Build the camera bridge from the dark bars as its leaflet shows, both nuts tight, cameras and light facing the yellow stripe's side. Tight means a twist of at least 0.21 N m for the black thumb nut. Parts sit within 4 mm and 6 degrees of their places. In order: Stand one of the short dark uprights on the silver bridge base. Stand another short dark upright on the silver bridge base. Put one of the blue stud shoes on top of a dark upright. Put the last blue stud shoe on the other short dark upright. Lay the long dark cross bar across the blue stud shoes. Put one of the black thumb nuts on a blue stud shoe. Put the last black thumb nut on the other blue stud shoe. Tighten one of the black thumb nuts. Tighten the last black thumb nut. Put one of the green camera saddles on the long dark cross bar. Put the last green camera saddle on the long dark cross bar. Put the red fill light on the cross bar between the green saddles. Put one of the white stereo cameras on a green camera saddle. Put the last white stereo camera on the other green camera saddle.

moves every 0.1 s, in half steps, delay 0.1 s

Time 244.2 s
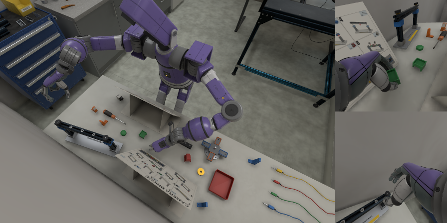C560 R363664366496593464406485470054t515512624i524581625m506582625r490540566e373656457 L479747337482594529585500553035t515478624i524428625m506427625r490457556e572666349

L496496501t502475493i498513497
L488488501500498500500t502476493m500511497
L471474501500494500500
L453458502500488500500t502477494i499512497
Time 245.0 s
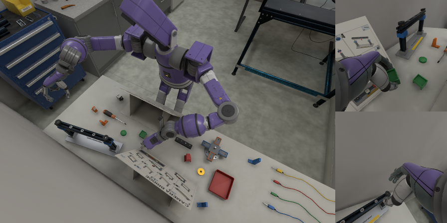C560 R363664366496593464406485470054t515512624i524581625m506582625r490540566e373656457 L462732338478594526577500563035t515478624i524428625m506427625r490457556e561663344

L412428504498478500500e428484477
L410426504498480500500e418478480
L412428504500480500500e415472485
L412428504500480500500e411468490
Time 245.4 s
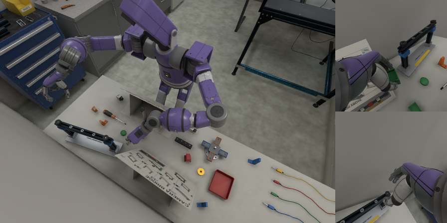C560 R363664366496593464406485470054t515512624i524581625m506582625r490540566e373656457 L443717338475594522566500575035t515478624i524428625m506427625r490457556e543659339

L412426504499478502500e408464497
L412428504499478502500e404466504
L412438504498480500500e406466512
L411454506500480500500e404470519
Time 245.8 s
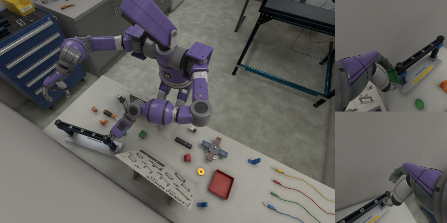C560 R363664366496593464406485470054t515512624i524581625m506582625r490540566e373656457 L421699339470594517552501586035t515478624i524428625m506427625r490457556e523651340

L411484506500478500500
L410514504498478500500
L416534503498480500500
L426546502498482500500
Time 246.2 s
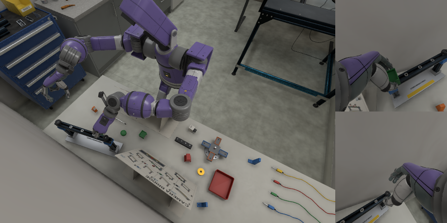C560 R363664366496593464406485470054t515512624i524581625m506582625r490540566e373656457 L401700340469594512537500593035t515478624i524428625m506427625r490457556e501652347

L441544503498486500500
L463530501499492502500
L482518501499496502500
L494508500
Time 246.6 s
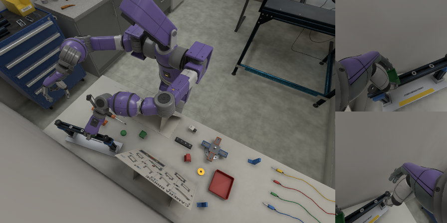C560 R363664366496593464406485470054t515512624i524581625m506582625r490540566e373656457 L392707341467594510531501595035t515478624i524428625m506427625r490457556e491657352

hold
hold
hold
hold
L500504498
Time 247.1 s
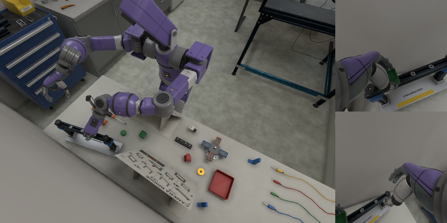C560 R363664366496593464406485470054t515512624i524581625m506582625r490540566e373656457 L392707341467594509530501595035t515478624i524428625m506427625r490457556e491657352

L500508498501500498500
L500510498
L498510499501500498500
L498512500e495498503
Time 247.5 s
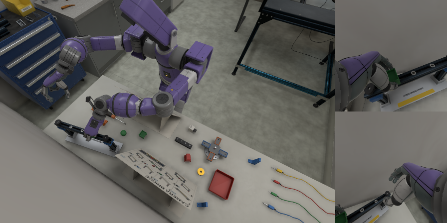C560 R363664366496593464406485470054t515512624i524581625m506582625r490540566e373656457 L392709340468594510531500595035t515478624i524428625m506427625r490457556e490658353

L500514500
L500512500
L500514500
L500512500
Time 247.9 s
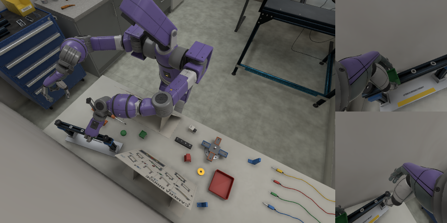C560 R363664366496593464406485470054t515512624i524581625m506582625r490540566e373656457 L392712340469594510531500595035t515478624i524428625m506427625r490457556e490659353

L500512500
L500512500
L500510500
L500506500
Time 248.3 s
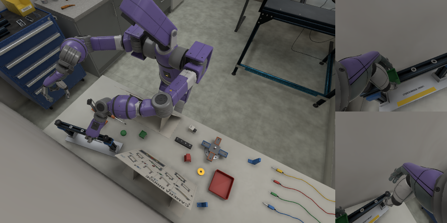C560 R363664366496593464406485470054t515512624i524581625m506582625r490540566e373656457 L392715340469594510530500595035t515478624i524428625m506428625r490457556e490660353

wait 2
L500502500
L500500500t501483496i499509498m500508498
R500500500 Lt500494499i500503499m500503499
L500500500t500501500i500499500m500499500
Lt500501500i500499500
Lt500501500i500498500m500498500
Lt500502500i500498500m500498500
Lt500506500i500495500m500494500r500501502
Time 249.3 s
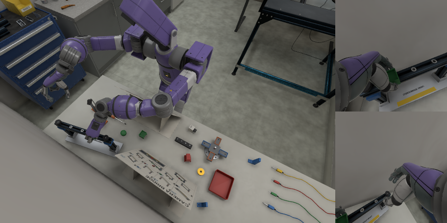C560 R363664366496593464406485470054t515512624i524581625m506582625r490540566e373656457 L392715340469594510531500595041t515481624i524425625m506425625r490457556e490660353

Lt500506500i500495500r500501505
Lm500497500r500501505
Lr500501505
Lr500501505
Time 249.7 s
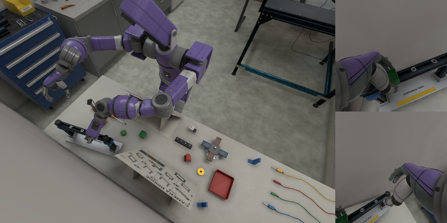C560 R363664366496593464406485470054t515512624i524581625m506582625r490540566e373656457 L392715340469594510531500595051t515486624i524420625m506420625r490458562e490660353

Lr500501504
Lr500501503
hold
hold
L502492500t500503500i500497500m500497500
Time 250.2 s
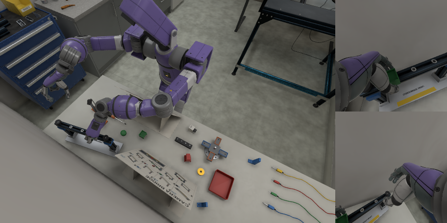C560 R363664366496593464406485470054t515512624i524581625m506582625r490540566e373656457 L392714340469594510531500595051t515487624i524420625m506420625r490460566e490660353

R500500498t500498500i500503500m500502500 L504484499
R501498489499496504500t500496500i500505500m500504500 L507472496500498500500t500502500
R504498476496490509500 L513462495t500499500i500501500m500501500
R507498455492482517500 L530458490500494500500
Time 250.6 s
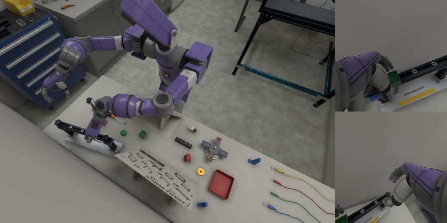C560 R363664362494592462408480466062t515509624i524586625m506585625r490540566e373657456 L394708339469594510529500596055t515489624i524418625m506418625r490460566e491657352

R510496435490472525500 L552460485500486500500e540468477
R516494419488464532500 L576470476502478500500e557470471
R521492414484462535500 L595480469502474500500e568476468
R529494412485458537500 L607488466500470498500
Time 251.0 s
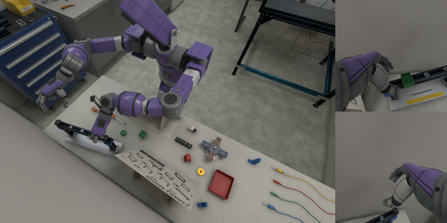C560 R366662347485587453424459449062t515508624i524586625m506585625r490540566e374659451 L409702335467594505515500599054t515488624i524419625m506419625r490460566e503651346

R537496418485458539500 L613490465500466498500
R541500427486458541500 L613492465502466500500e579488478
R549500432488458540500 L615492464502466500500
R555504440490458540500 L615496464501466498500
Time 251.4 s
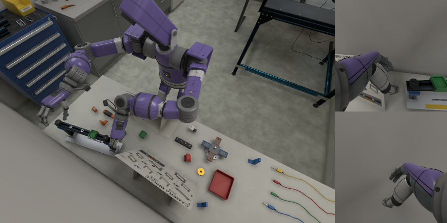C560 R376661328478575438463434434062t515508624i524586625m506585625r490540566e376663445 L436700326467594496488500599054t515488624i524419625m506419625r490460566e521649341

R560508445490458540500 L615502464501466498500e580496492
R564514453490456540500 L615510464501466498500
R568518460490456540500e504506484 L613516465500466498500
R572524467492458539500 L613522465500468498500
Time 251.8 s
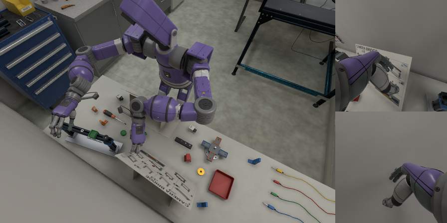C560 R390664318478563426507425434062t515508624i524586625m506585625r490540566e377665441 L461702318469594488463500593054t515488624i524419625m506419625r490460566e539650339

R575526472493458539500 L613522465502468500500e579510509
R575528479493456537500 L609522466502468500500e571508513
R575536485493456537500 L609522468500466498500e570510515
R577544493495454536500 L600522470500470498500e564512517
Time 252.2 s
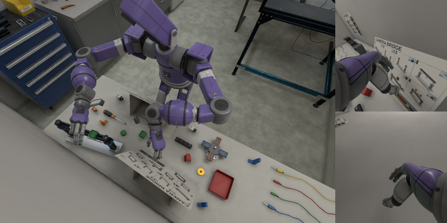C560 R405670313485555418544429444062t515508624i524586625m506585625r490540566e379665437 L482706311472594482444499583054t515488624i524419625m506419625r490460566e556653342

R577544501494454534500 L584516472500476500500e552508518
R576552507496454534500 L559514481502482500500
R576558514497454536500 L536510489500488498500
R567558520496454534500 L515504496500494498500
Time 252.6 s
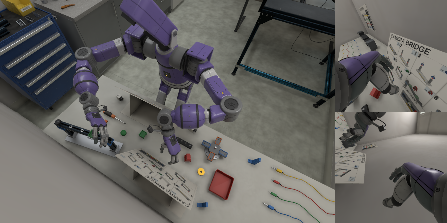C560 R423680314500550413576444468062t515508624i524586625m506585625r490540566e380661433 L496709307475594478433499574054t515488624i524419625m506419625r490460566e564654345

R567564526498452532500
R564568533500452531500
R560570540500452531500
R553572546500450531500
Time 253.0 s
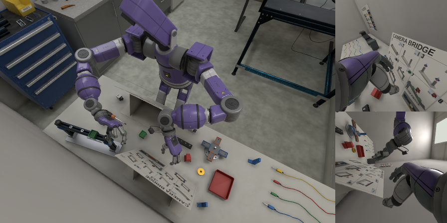C560 R439697323522551417595468505062t515508624i524586625m506585625r490540566e382659428 L496709307476595478432500574054t515488624i524419625m506419625r490460566e565654345

R546572550501450529500
R539574556503448528500
R532576562505448528500
R525572566506448525500
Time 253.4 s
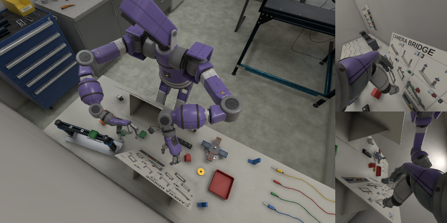C560 R447712335538558428592485537062t515508624i524586625m506585625r490540566e385658423 L496709307476595478432500574054t515488624i524419625m506419625r490460566e565654345

R518572570506448523500
R508568572508448523500
R500568574510448522500
R495568569509452520500e522500472
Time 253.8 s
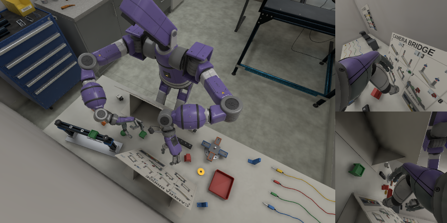C560 R450727351552569449572497569062t515508624i524586625m506585625r490540566e389659418 L496709307476595478432500574054t515488624i524419625m506419625r490460566e565654345

R495568561509458518500
R497562544505470513500
R499560529504480509500
R500544515503490505500
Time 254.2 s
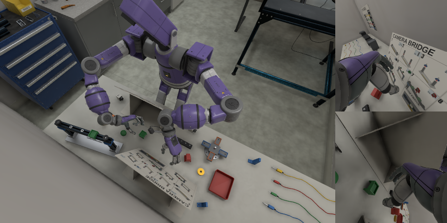C560 R449742362555576465553500585062t515508624i524586625m506585625r490540566e393662413 L496709307476595478432500574054t515488624i524419625m506419625r490460566e564654345

R501526504
R500512500
R500504500
hold
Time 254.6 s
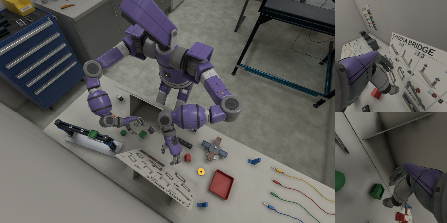C560 R449745363555577467552500585062t515508624i524586625m506585625r490540566e394665413 L496709307476595478432500574054t515488624i524419625m506419625r490460566e565654345

hold
R501506498t500502500i500497500m500498500
R505512497t500506500
R511522495t500502500
R515532492m500499500
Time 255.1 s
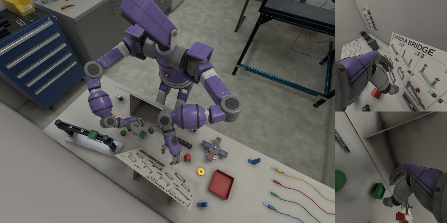C560 R450748362555577467552500585057t515512624i524583625m506584625r490540566e395667411 L496709307476595478432500574054t515488624i524419625m506419625r490460566e565654345

R514540490
R513540493
R509534496
R507526496
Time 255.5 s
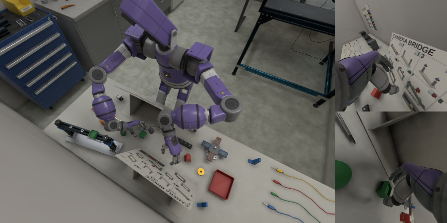C560 R453756361555577467552499585057t515511624i524583625m506583625r490540566e399673409 L496709307476595478432500574054t515488624i524419625m506419625r490460566e565654345

R503518497
R501510498
hold
hold
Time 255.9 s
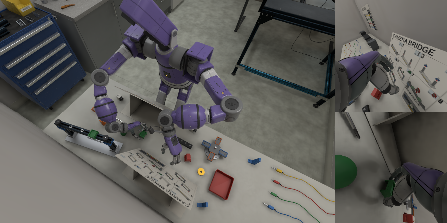C560 R453759360555577467552500585057t515511624i524583625m506583625r490540566e400675408 L496709307476595478432500574054t515488624i524419625m506419625r490460566e565654345

Rt500503500i500497500m500497500
Rt500509500i500491500m500492500
Rt500512500i500488500m500488500
Rt500503500i500499500m500499500
Rt501516497i499493499m500493498r500500498
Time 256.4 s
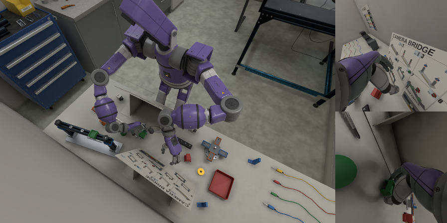C560 R453759360555577467552500585039t515520624i524574625m506574625r490540566e400675408 L496709307476595478432500574054t515488624i524419625m506419625r490460566e565654345

Rt503531491i499486497m499487495r500500497
Rt504540485i498478495m499479493
R500496500i498479494r500500497
R500488500t504539484i498477494m499479493r500500497
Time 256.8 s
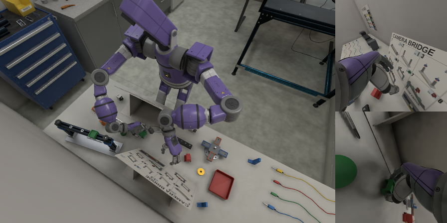C560 R453758360555577467552500585035t515523624i523573625m506573624r490540563e400675408 L496709307476595478432500574054t515488624i524419625m506419625r490460566e565654345

R500476500t504537485i498479494m500481493
R500466500t503534487i498481495m500483494r500501497
R500462500t502530490i498484496m500486496
R500462500t502525492i499487497m499488496r500501497e490468502
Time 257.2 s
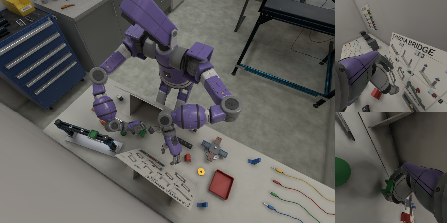C560 R453752360555577467552500585035t515523624i523573625m507573625r490541559e398670409 L496709307476595478432500574054t515488624i524419625m506419625r490460566e565654345

R500472500t502522494i499488498m499489497r500501497e494474501
R500484500t502519495i499490498m500490497
R500494502t501518496m500491498r500501498
Rt501517496i499491498m500492498r500501499
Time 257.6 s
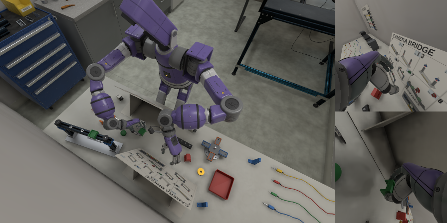C560 R453748360555577467552500585036t515522624i524573625m507573625r490542556e397667409 L496709307476595478432500574054t515488624i524419625m506419625r490460566e565654345

Rt501520495i499490498m499491498
Rt502522494i499489498m499490497
R500498500t502525493i499487497m499488496
R499488502500496500500t502526492
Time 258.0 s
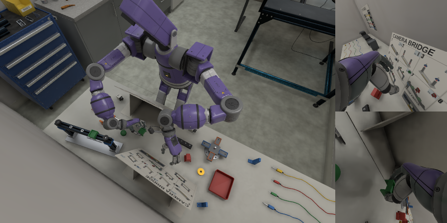C560 R453747360555577467552500585035t515522624i524573625m506573625r490543555e397667409 L496709307476595478432500574054t515488624i524419625m506419625r490460566e565654345

R498472509500488500500
R496452517500476500500
R494436524500464500500
R490426527500454500500
